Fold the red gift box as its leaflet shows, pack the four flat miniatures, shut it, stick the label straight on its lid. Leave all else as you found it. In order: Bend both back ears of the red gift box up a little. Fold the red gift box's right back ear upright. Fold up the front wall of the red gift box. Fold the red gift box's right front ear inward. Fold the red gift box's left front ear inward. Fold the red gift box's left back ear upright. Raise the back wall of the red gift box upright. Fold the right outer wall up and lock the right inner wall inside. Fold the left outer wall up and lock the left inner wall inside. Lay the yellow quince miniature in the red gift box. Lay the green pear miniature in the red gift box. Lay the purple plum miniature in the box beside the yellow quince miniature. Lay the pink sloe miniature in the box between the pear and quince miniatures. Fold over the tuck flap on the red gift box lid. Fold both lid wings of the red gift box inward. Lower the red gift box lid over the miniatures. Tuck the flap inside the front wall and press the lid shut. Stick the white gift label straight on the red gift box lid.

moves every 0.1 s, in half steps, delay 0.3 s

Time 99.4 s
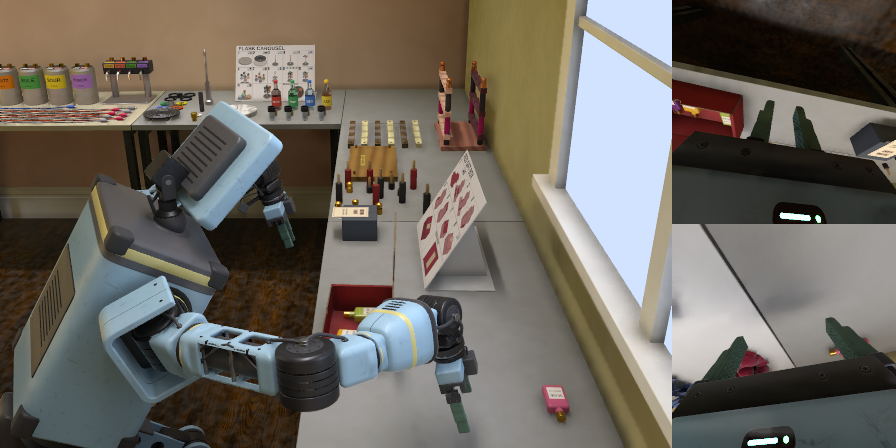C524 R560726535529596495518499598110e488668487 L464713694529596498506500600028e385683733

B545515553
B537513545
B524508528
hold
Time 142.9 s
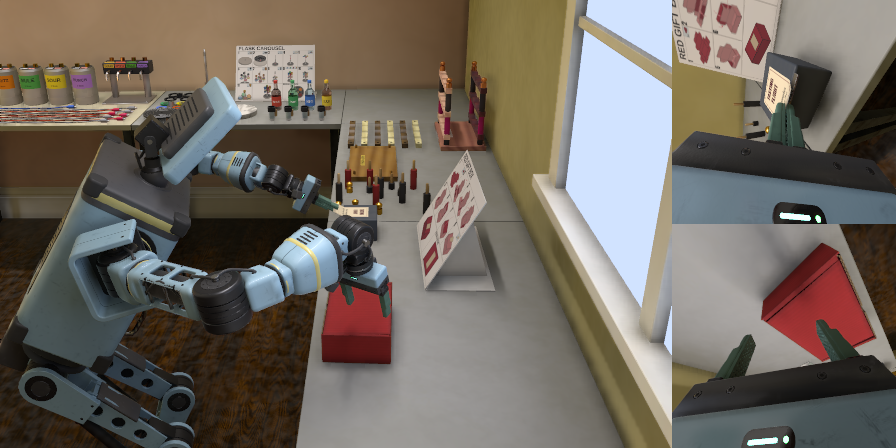C524 R515711605517595526418500557076e445670546 L496726781588547496453588502000e374690806

R506506523500500500460 L484442489
R502502507500500500467 L486440477
L491450450500502500500e508484500
Re498492499 L498462425
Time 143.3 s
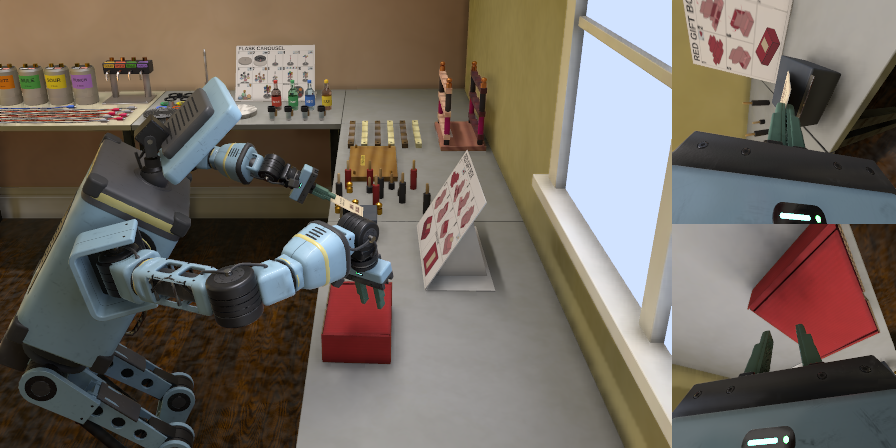C524 R518713613517595526417499556026e448671551 L493717781588547496453588502000e372688806

L505468408501500498500
L506472398
L507474394
L507472392
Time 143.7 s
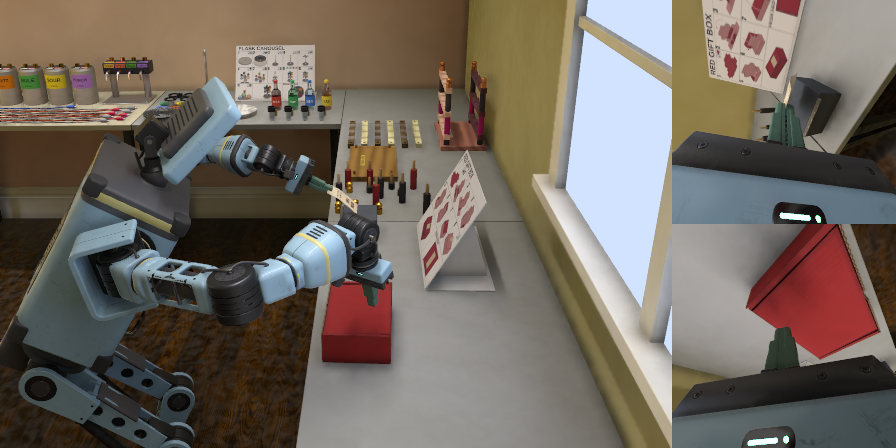C524 R518713613517595526417500556000e449670552 L492705765588547496453588502000e377685806

L505472393500502500500
L504472395e580494466
L505474393e588490454
L507480392501500498500e587490448
